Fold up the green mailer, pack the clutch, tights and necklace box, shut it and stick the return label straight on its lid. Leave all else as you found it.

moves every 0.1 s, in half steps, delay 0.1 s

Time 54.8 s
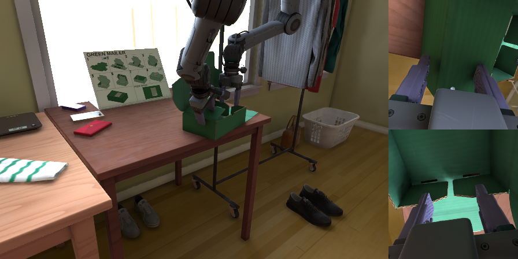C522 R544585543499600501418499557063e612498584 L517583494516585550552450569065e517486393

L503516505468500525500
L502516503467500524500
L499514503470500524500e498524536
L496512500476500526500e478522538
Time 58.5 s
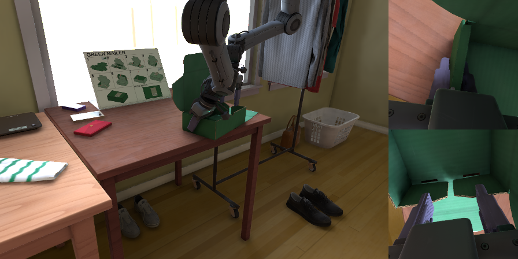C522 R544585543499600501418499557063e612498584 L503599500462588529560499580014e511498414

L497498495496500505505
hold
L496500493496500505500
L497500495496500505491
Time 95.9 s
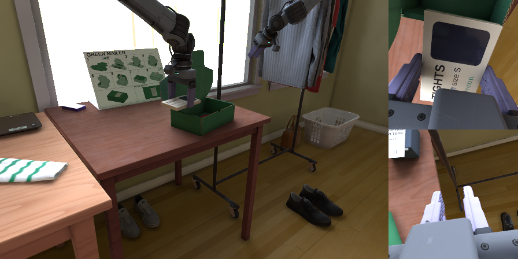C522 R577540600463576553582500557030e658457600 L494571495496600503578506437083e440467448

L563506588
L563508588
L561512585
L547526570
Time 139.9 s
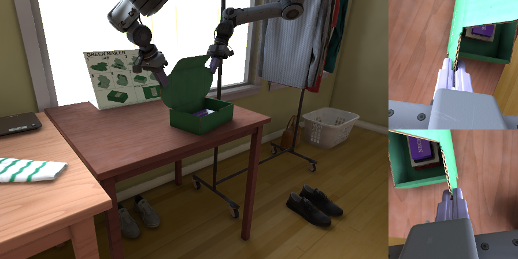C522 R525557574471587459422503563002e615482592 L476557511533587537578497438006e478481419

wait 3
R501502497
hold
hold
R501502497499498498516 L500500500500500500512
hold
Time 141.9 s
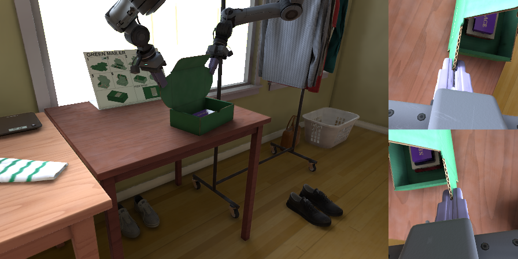C522 R523557571472587459422504562002e614483591 L474557510533587537578497438003e478480418

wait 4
L502500499
hold
hold
hold
R511502487503528505500 L516502491502472503500
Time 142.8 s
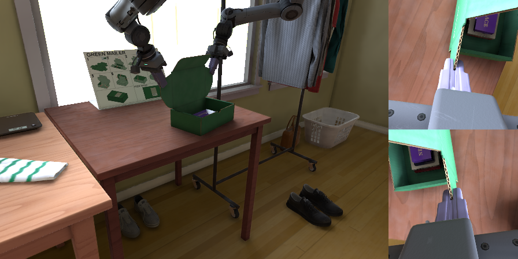C522 R524557572472587459422504562002e614483591 L474557510533587537578497438002e478480418

R521502476508556509500 L529502483507444508500
R530504464506566510500 L542504478510434508500
R524504465504568511500 L539504487508434507500
R517506465502568511500 L536506495509434504500
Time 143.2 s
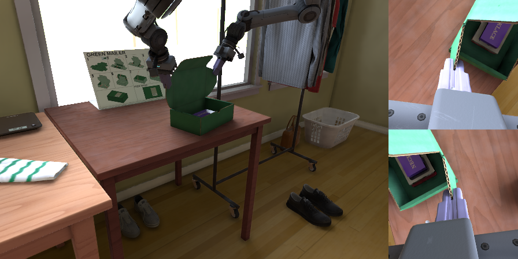C522 R528557567453586479452495588002e632485585 L480557506510586551596505473002e487482402

R512506465500568512500 L537506497511432503500
R508506463500566512500e556528409 L538506498511434503500
R507506464498562513500e543538383 L536506502513438502500e598534482
R502506464497562515500e527544355 L536506507514438501500e628548502
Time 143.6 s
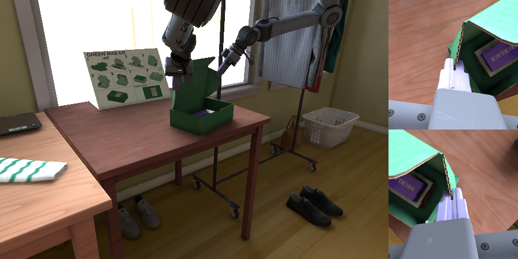C522 R531558560442581507502492600002e648489569 L487558505480581555597508524002e504485390

R500508465498560517500e504544336 L535508508517438502500e649554524
R499510466497562518500e480534338 L533510509517438502500e640548546
R498512464496566521500e460524356 L532510511520436502500
R501516467502556527500 L532514507526444508500
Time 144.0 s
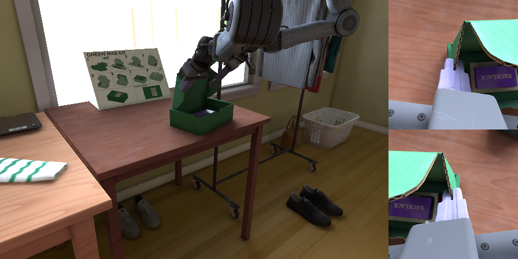C522 R531560553443574535549497587002e649498536 L494560506453574548574504567002e533496395

R511524468510538533500 L535522496531460517500
R521532472519520537500 L531532486531480526500
R525538476527508538500 L527536482532492535500
R524542481531500537500 L523540480530500540500
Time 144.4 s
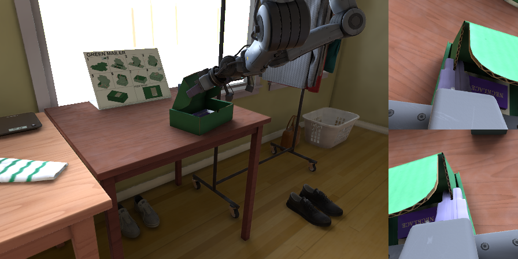C522 R534566547437554556569505572002e645499518 L500566505431554548555495583002e550499403

R522546487533496536500 L518542480529504541500
R518544492534494534500 L512542484524506541500
R517540497534494526500 L506538487519508540500
R512536497530494520500e415512466 L506532490515508533500
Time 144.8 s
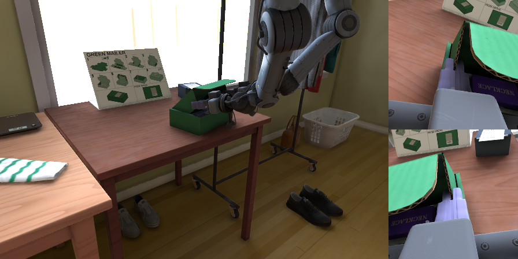C522 R538575544424519563564504576002e638501515 L504575501422519559560497580002e555501412

R507522496516496512500e445506474 L505520493508504518500e518506559
Re481500488 Le513500518
hold
hold
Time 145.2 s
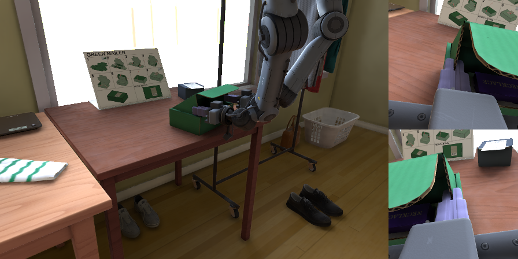C522 R539578544422507562562500578002e626503510 L505579500422507562562500579002e558503425

hold
L503500501500500500514
hold
hold
hold
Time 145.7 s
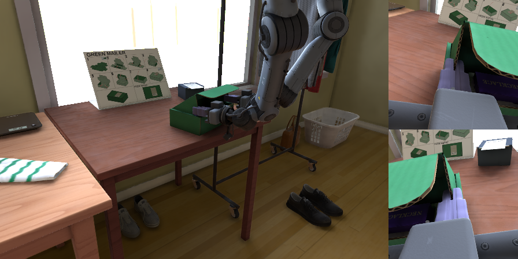C522 R539579544422507562562500578002e626503510 L505579500422507562562500579003e558503425

hold
L499500498
hold
hold
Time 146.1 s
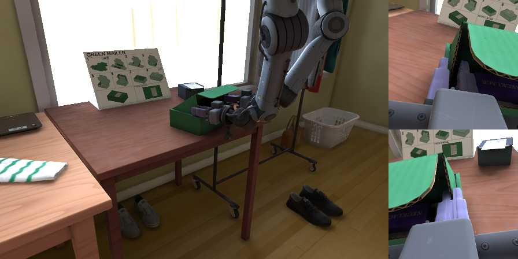C522 R539579544422507562562500578002e626503510 L505579500422507562562500579016e558503425

L503500498
L511498491
L523494480498500497496
L536486463495500491500
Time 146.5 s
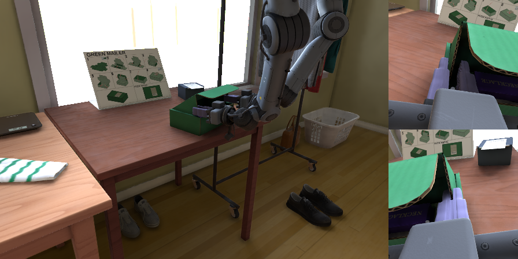C522 R539579544422507562562500578002e626503510 L506578499422507562562500579016e559503424

L537478453488502484484
L517468458482504473500e467466376
L496462465478506466500e443460374
L483460475474512464500
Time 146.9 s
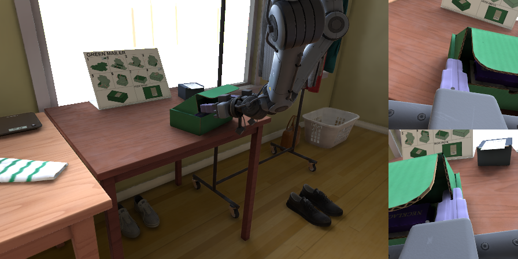C522 R540579544422507562562500578002e626502510 L512573490425526561563498578000e557498403

L470458492468526465500
L453458507461540469500
L447460520459550473500
L450466529461556481500
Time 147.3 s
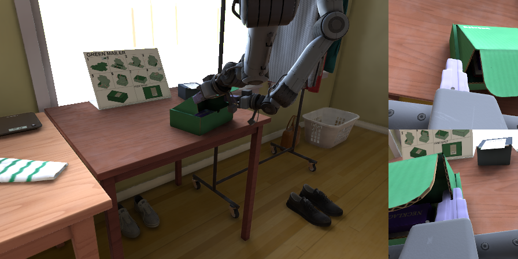C522 R540579544422507562562500578002e626502510 L504564488450559564579500562000e536487381

L452476542464560491500
L455486550470564497500
L458492555474564499500
L459496556474564499500
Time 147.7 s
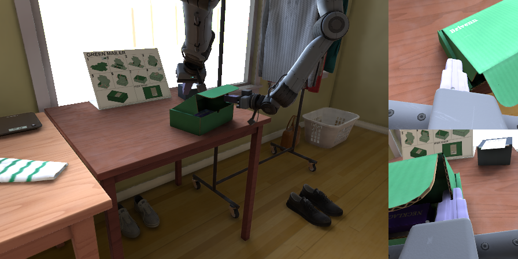C522 R540579544422508562562500578002e626502510 L495560497483577561598506519000e506479380

L461500569472568500500
L469506585472570500500
L488514599477560500500
L511524607481544499500
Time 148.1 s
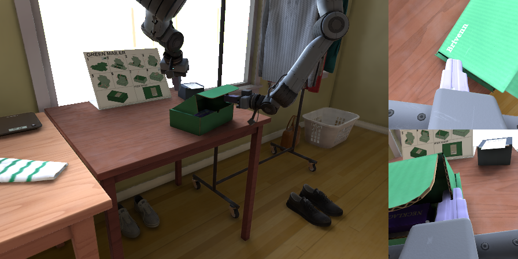C522 R539579544422508562562500578002e626502510 L488561513509589545595506468000e488483403

L527534607486530499500
L532536606488524500500
L531540600491522501500
L531544597492522502500
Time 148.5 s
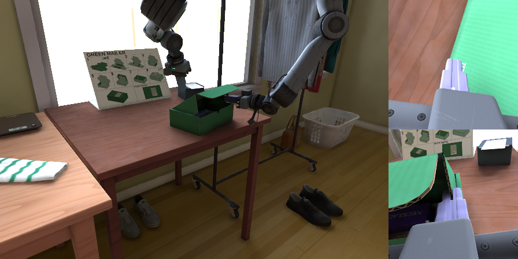C522 R539579544422507562562500578002e626502510 L493568535519593533585501447000e485489436

L526554573494516501500
L519566540497508502500
L511574507498504501500
L510572497
